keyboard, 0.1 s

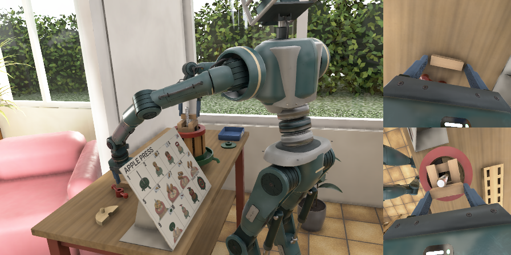R -35 380 1419, -8 98 -20, -94 -1 34, 75. L -319 621 1232, 7 98 19, 94 0 -33, 90. Base. Camera 648, -2 30 95, 100 6 0

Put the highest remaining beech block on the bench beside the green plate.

R> d5 r8 w9 x9 L> d3 r17 w1 x40
